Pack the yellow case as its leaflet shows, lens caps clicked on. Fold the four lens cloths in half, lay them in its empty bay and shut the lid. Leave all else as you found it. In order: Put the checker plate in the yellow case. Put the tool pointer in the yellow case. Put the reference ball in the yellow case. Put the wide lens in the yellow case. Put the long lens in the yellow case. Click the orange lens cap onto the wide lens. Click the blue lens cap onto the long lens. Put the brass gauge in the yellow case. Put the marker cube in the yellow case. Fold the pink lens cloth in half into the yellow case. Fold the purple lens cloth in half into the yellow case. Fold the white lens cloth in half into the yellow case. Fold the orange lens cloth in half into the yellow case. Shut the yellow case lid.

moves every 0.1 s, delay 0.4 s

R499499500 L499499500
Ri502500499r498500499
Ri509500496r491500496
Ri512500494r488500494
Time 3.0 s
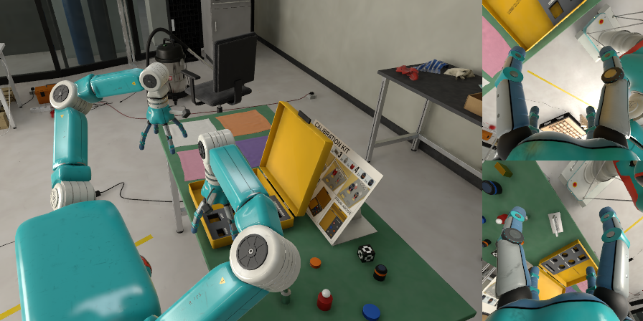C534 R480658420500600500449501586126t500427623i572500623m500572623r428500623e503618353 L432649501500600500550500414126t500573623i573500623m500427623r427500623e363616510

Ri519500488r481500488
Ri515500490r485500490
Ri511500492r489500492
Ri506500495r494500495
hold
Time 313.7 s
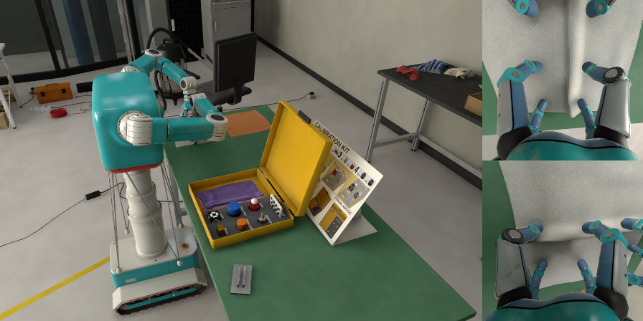C534 R436732658487597521546487588079t500454624i546500623m500546623r453500623e467679579 L427733688502597476455479413080t500546623i546500623m500453623r454500623e372663747

R493502497r502500501 L492502498m500504501
R492502497 L493502498
R492502497r504500500 L492502498m500505501
R491501497 L491501498m500506501
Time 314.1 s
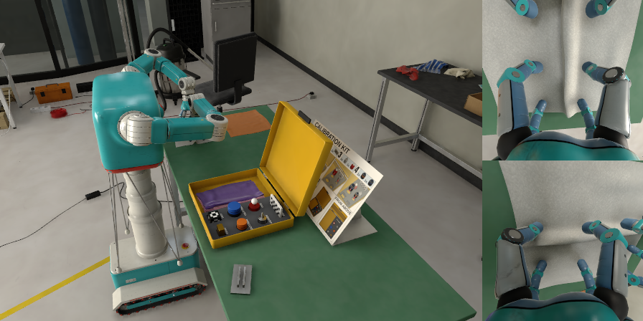C534 R435732658487597521546487588079t500454624i546500623m500546623r451500623e467679579 L425732688502597476455479413082t500546623i546500623m500450623r454500623e371663748

Rr505500500 L492501498m500507500
R495501499r505500500
Lm500506500
L497501499
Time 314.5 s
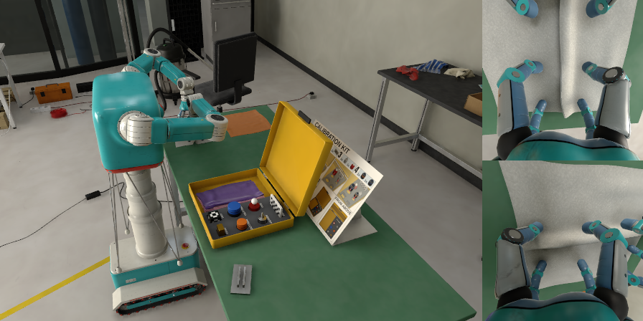C534 R433732657488597521546487588079t500454624i546500623m500546623r451500623e467679579 L423732687503597476455480413082t500546623i546500623m500450623r454500623e370663748

hold
R497501499t500501500i498500500m500498500 Lt500498500i498500500m500504500r502500500
R497501498t500506499i491500499m500491499r510500500 Lt500494499i491500499m500509499r509500499
Rt500511498i484500497m500484497r517500498 L496502500t500499500i499500500m500501500r501500500
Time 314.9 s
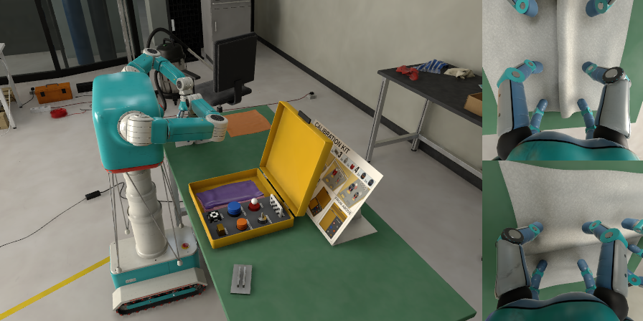C534 R432732657487597521546487588079t500454624i546500623m500546623r452500623e467680579 L422732687502597476455479413080t500546623i546500623m500453623r454500623e369662748

R498501498t500518496i476500494m500475494r526500495 L496501501t500494499i491500499m500510499r509500499
R498500498500500501500t500513498i484500497m500484497r518500497 L496501501t500498500i498500500m500503500r501500500
R499500498t500495502i509500503m500509503r493500502 L497501501t500497500i495500499m500505500r505500499
R499500498t500492503i513500504m500513504r488500504 L497501501t500492499i488500498m500512499r512500498
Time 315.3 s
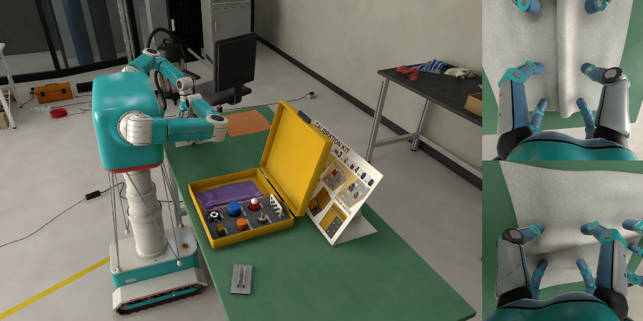C534 R432732656487597521546487588071t500457623i541500623m500541623r455500623e467680578 L422733687502597476455479413074t500543623i542500623m500455623r458500623e369662748

R500500498 Lt500499501i499500501m500501501r501500501
R500500498t500501500i502500500m500502500r497500501 L497501501t500494499i493500499m500509499r507500499
R500501498r497500501 Lt500500501i503500501m500501501r497500501
R500502497i498500500m500498500r501500501 L498501501t500497500i495500499m500505500r505500499
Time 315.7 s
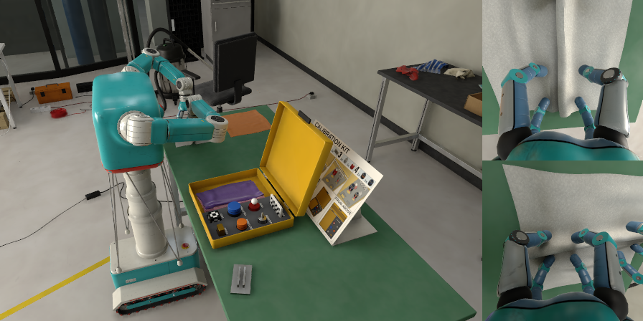C534 R431733655486597521546488588051t500466622i530500622m500530622r469500622e467680578 L421733688502597475455479413067t500540622i538500622m500459622r462500622e368662748

Rt500507498i490500498m500490498r508500498 L497501501t500499501i501500501m500501501r499500501
R499502497t500504500i495500500m500496500r500500501
R498501497t500503500i496500500m500497500r503500500 L497501501t500495499i494500499m500506499r506500499
R498501497t500506499i492500498m500492498r509500498 L496501501t500498500i498500500m500501501r502500500
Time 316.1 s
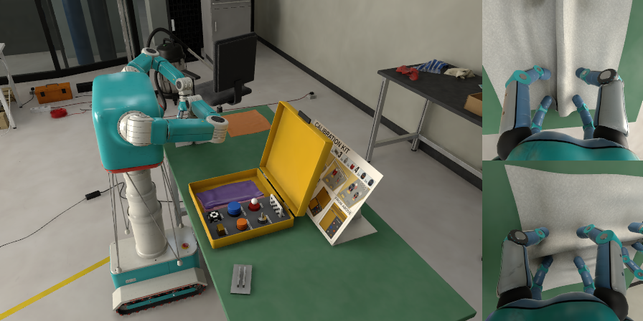C534 R431733655486597521546487588058t500464623i536500623m500536623r468500622e468681577 L421733688502597475455478413056t500535623i533500622m500465622r467500622e368662748

Rt500501500i499500500m500499500r499500501 L496501501t500496500i498500500m500503501r503500500
R499501498t500507498i490500497m500490497r508500498 L497501501t500497501i498500501m500502502r502500501
R499500498t500512496i483500494m500483494r515500494 L497501502t500496500m500503501
R499501498t500516494i478500491m500479491r520500491 L496502501t500495500i496500500m500503501r504500500
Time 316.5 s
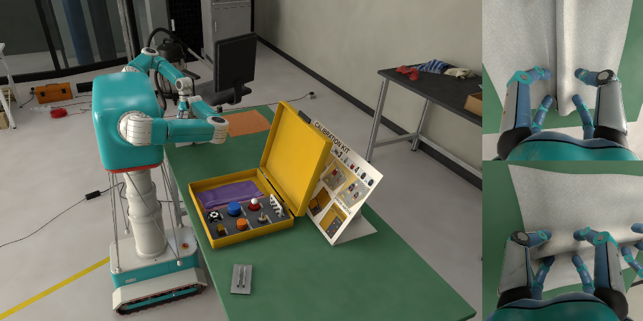C534 R431734654487597521546488588048t500469623i530500623m500531622r473500622e468681577 L420734689502597475455479413050t500531623i530500622m500469622r470500622e367662748

R499500499t500513495i483500493m500483493r517500493 L496502501i496500500m500503501
R500500499t500505499i493500498m500494499r506500499 L496501501t500496500i495500500m500503501r505500500
R500500498t500490506i512500508m500512508r487500509 L496501501m500503501
R499500498t500496504i503500504m500503504r495500505 L496502501t500496500i495500500m500503501r505500500
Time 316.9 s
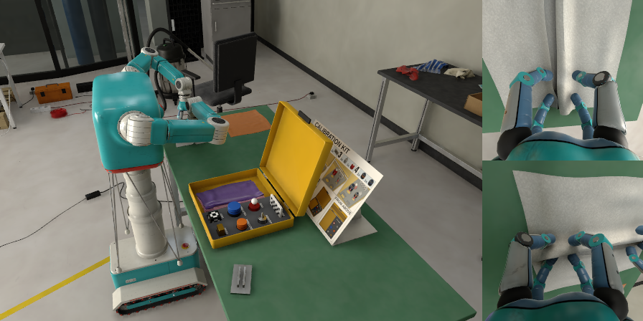C534 R431734653486597521546488588024t500480620i517500618m500517618r484500618e468681576 L420734689502597475455479413043t500528623i528500623m500472622r472500623e366661748

R499501498t500505499i492500497m500492497r506500498 Li497500500m500504501
R499502498t500511495i482500490m500482490r517500491 L496501501t500496500i496500500r505500500
R500502498t500510495i484500491m500484491 L496501501t500497500i497500500m500504501r503500500
Rt500507497i486500493m500486493r511500494 L497502501t500496500i495500500m500504500r504500500
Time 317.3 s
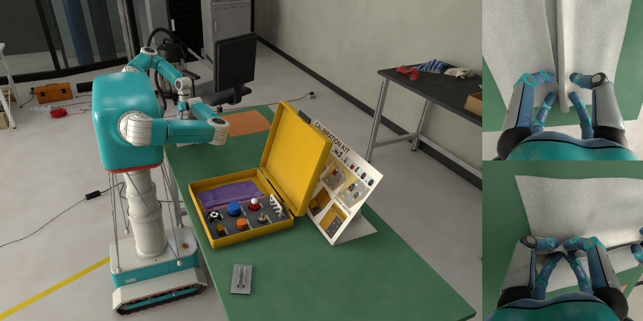C534 R431735652486597521546488588018t500483620i513500620m500515620r488500619e468682575 L420734690502597475455479413034t500523623i523500623m500475622r477500623e365661748

R500500498t500507497 L497502501m500504500r503500500
R500501498i486500492m500486492r511500494 Lt500497499i496500498m500504499r505500498
Rt500508497i485500491m500485491r512500493 L497501500t500491496i487500494m500513495r514500494
Rt500507497i486500492m500486492 Lt500486493i480500489m500519490r520500489
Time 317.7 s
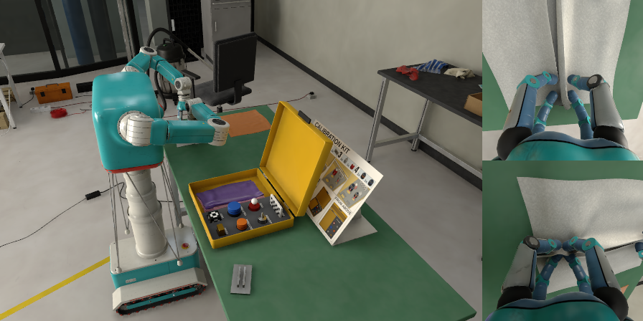C534 R431735652486597521546488588008t500489618i509500618m500510618r494500617e469682575 L419734691502597475455479413026t500519623i519500623m500480623r481500623e365661748

Rr511500494 Lt500490495i485500492m500515492r515500492
Rt500506497i487500493m500487493r510500494 Lt500495498i492500496m500509496r509500496
Rt500505498i489500494m500489494r509500496 Lt500498500i495500498m500506498r505500498
R500501498i490500494m500490494r507500496 Lt500495497i491500495m500510495r509500495
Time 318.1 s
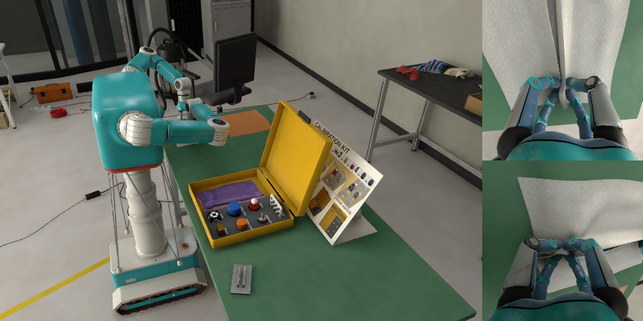C534 R431735652486597521546488588007t500489619i509500619m500510619r494500618e469682574 L418735691501597475455478413011t500512621i511500620m500487621r489500620e364661748

R500500498t500500501i497500498m500496498r501500500 Lt500492495i487500492m500514492r514500492
R500499499t500493503i508500502m500507502r490500503 Lt500489494i483500490m500518490r517500490
R499498499t500490503i512500503m500511503r486500504 Lt500489494i483500490m500518489r518500489
R499497499t500487503i515500503m500514503r482500504 Lm500518489
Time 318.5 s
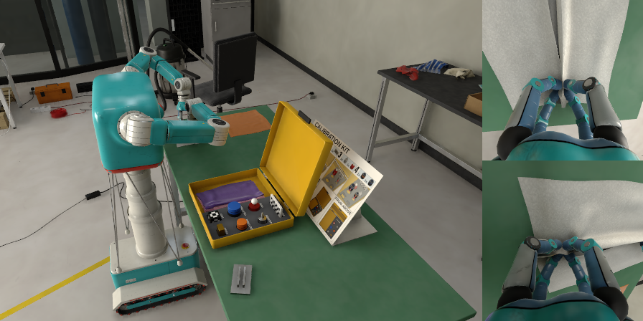C534 R431735652486597521546488588008t500489619i509500620m500510620r494500618e469682574 L418735691501597475456478413009t500510621i509500620m500488621r491500620e364661748

R500497500t500487504i510500502m500510502 Li482500489
R501497502t500487503i507500501m500507501r485500503 Lm500519489
R502498503t500489502r486500503
R501498503499500501500t500488501i505500500m500505500r485500502 Lt500489493
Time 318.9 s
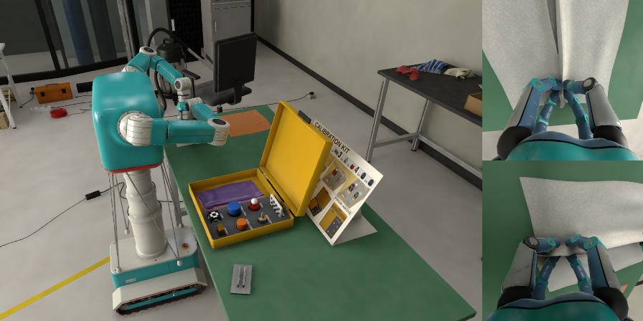C534 R431735652486597521546488588015t500486620i514500621m500515621r488500620e469682574 L418735691501597475456478413007t500509620i509500620m500489621r492500620e364661748

R501498503r486500502 Lm500519488
R502498503t500492500i505500500m500505500r484500502 Lr518500488
R502498504t500499499r485500501
R502498504i505500500m500505500r484500501
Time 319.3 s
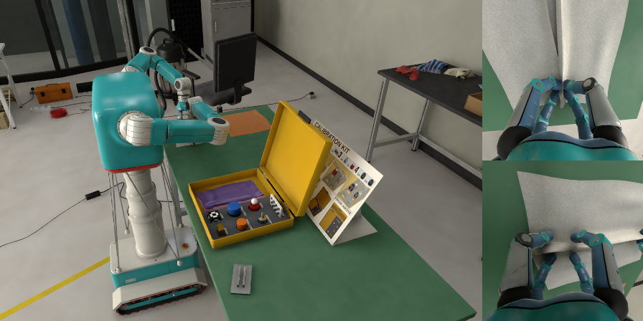C534 R432734652486597521546488588041t500471624i525500623m500525623r476500622e469681575 L418735691501597475456478413007t500509621i509500620m500489621r492500620e364660748

R502498504t500503500r486500501
R502498503500501501500t500501500i504500500m500504500r486500501
R502500503
Rr492500501
